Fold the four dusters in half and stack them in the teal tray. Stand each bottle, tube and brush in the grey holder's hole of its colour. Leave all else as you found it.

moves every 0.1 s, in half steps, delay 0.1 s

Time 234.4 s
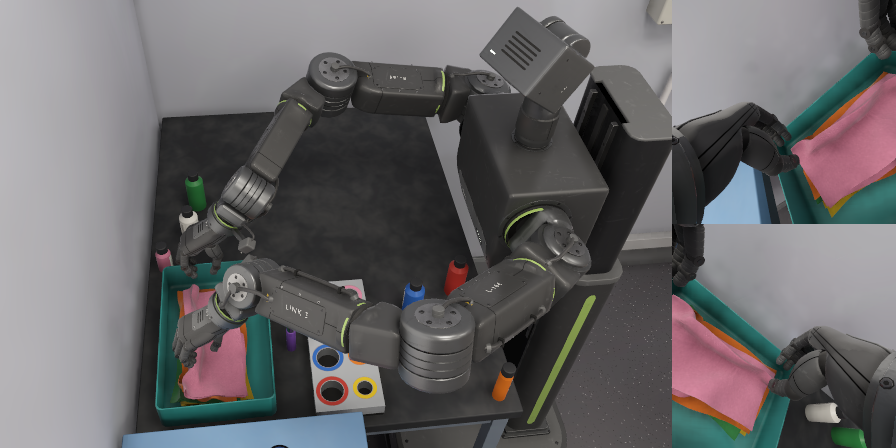C547 R447739446501600500401501488021t513522604i518556605m504556605r489557602l476559592e503686517 L452739405501600500599499512021t513477604i517444605m503443605r490444602l476442592e538679369

R520486505 L522486505
R514492505500500500500 L516492503e508490498
R510496503 L508494502e502492504
L504496502
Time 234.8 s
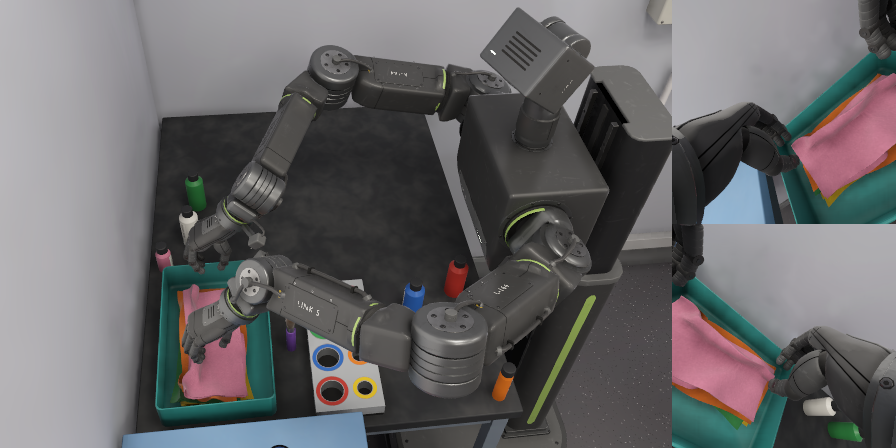C547 R450737446500600500401500488021t513522604i518556605m504556605r489557602l476559592e503684519 L455737405500600500599500512021t513477604i517444605m503443605r490444602l476442592e541678367

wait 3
R502498502
R500500502t500505500i500495500m500495500r500495500l500495500 L502500502t500495500i500505500m500504500r500505500l500505500
R498504502500500502500 L498504504498500502500
R494510502500500504500t500505500i500495500m500495500r500495500l501495500 L494510504t500495500i500505500m500504500r500506500l501506500
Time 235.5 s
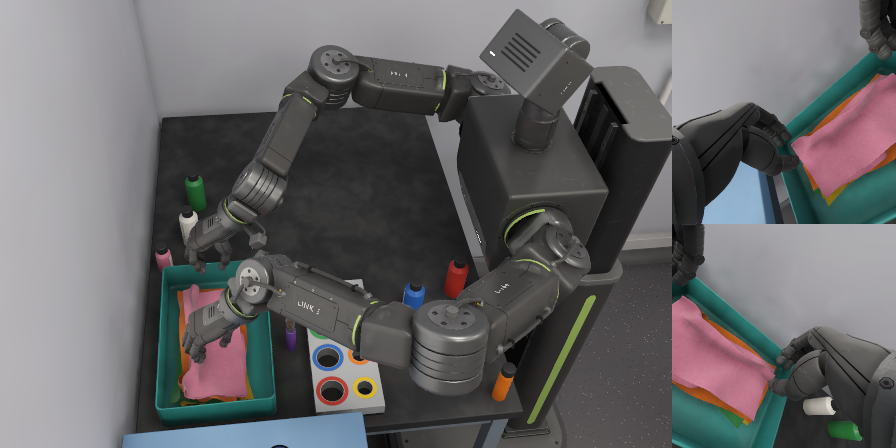C547 R450737446501600500401501488019t513523604i518555605m504555605r489556602l476558592e503684520 L455737406500600500599500512019t513476604i517445605m503444605r490445602l476443592e541677367

R488518501500500506500t500504500i500495500m500495500r500495500l501495500 L488518503498500506500t500496500i500505500m500504500r500506500l501506500
R484526501498500508500t500504500i500495500m500495500r500495500l500495500 L484526503500500508500t500496500i500505500m500504500r500506500l500506500
R482532499497500510500t500504500i500494500m500495500r500495500l500495500 L482532503500500508500t500496500i500505500m500505500r500506500l500506500
R482536499497498510500t500504500i500494500m500495500r500495500l500495500 L482534503499500510500t500496500i500505500m500505500r500505500l500505500
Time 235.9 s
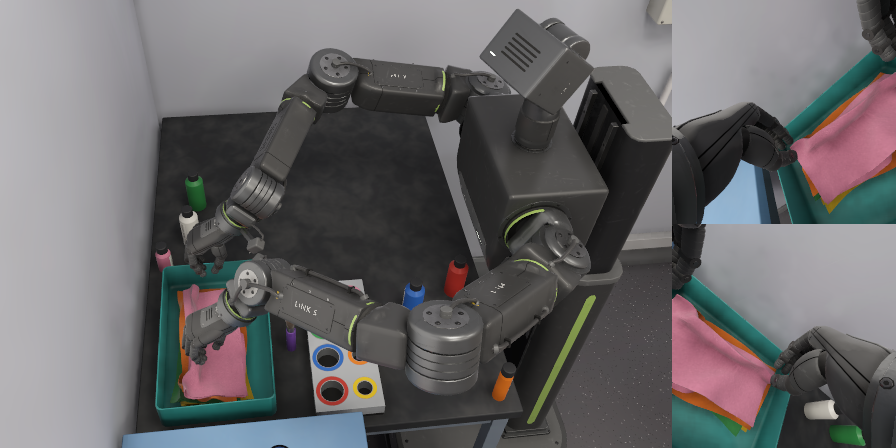C547 R448740446498600500401498488006t513529604i518548606m504548605r489549602l477550592e503686519 L453740406497600499599503512007t513471604i517451605m503450605r490453603l477451592e539679368

R482536499499498512500t500504500i500495500m500495500r500495500l500495500 L482534503497500510500t500496500i500505500m500505500
R484536499499500512500t500505500 L482534503497500512500t500495500i500504500m500505500
R484536499499500512500t500503499m500499499 L484536503497500512500t500496499i500503499m500501500
R484536499497500512500t501511496i499494497m500497498 L484536503499500512500t501484493i499510496m500504498
